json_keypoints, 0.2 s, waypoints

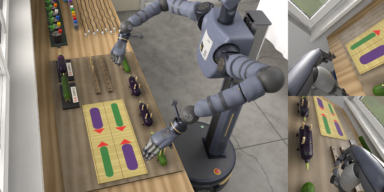R 536 -203 861, 3 8 -100, 46 88 9, 0, tips 18 36 106, 19 54 108, 7 44 69, -9 41 62, -22 40 56. L 429 510 973, 0 0 -100, -97 -22 0, 96, tips 15 12 123, 21 -106 124, 4 -106 125, -13 -107 122, -28 -104 102. Base. Camera 653 1295 2042, -13 -71 -69, -99 12 6
{"right": {"points": [531.6, -212.4, 980.5, 531.0, -211.6, 860.1, 540.2, -193.9, 861.8], "thumb": [17.6, 35.7, 105.8], "index": [19.1, 53.9, 107.8], "middle": [6.6, 43.7, 69.5], "ring": [-9.5, 41.0, 62.1], "little": [-21.6, 40.1, 56.0]}, "left": {"points": [429.5, 510.0, 1093.0, 373.0, 497.4, 972.9, 486.0, 523.3, 973.0], "thumb": [15.0, 12.0, 123.1], "index": [21.1, -105.7, 124.2], "middle": [4.0, -106.2, 125.3], "ring": [-12.5, -106.9, 121.5], "little": [-28.2, -104.4, 102.2]}, "base": [0.0, 0.0, 0.000]}

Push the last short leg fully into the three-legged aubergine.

{"right": {"points": [505.4, -171.9, 981.4, 504.8, -171.1, 860.9, 512.1, -152.5, 862.7], "thumb": [17.8, 37.4, 105.1], "index": [19.3, 52.4, 107.1], "middle": [6.6, 43.7, 69.4], "ring": [-9.5, 41.2, 62.1], "little": [-21.4, 40.2, 56.0]}, "left": {"points": [429.6, 510.1, 1092.9, 373.1, 497.4, 972.9, 486.2, 523.4, 973.0]}}
